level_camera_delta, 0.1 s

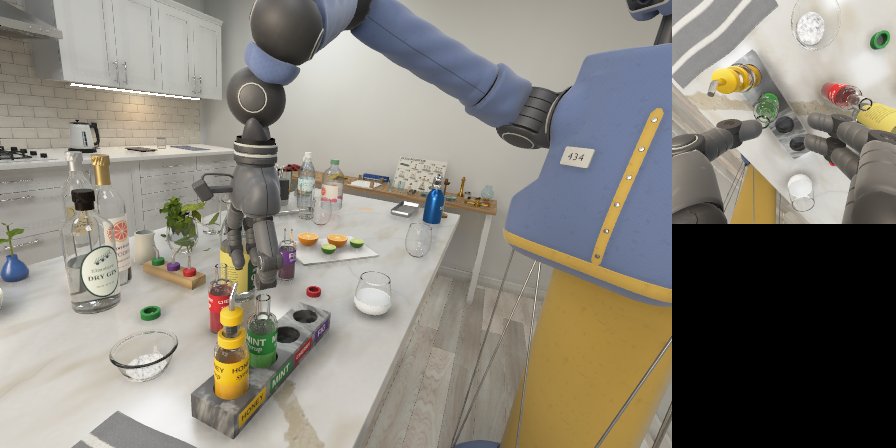R -108 246 492, 0 100 4, -48 -4 87, 52, tips 0 -38 163, 15 37 164, -15 37 164. Base. Camera 423, 3 29 96, 100 -9 0

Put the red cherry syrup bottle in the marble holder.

R474495531499476500501t500500499i500501500m500501500 B500500500
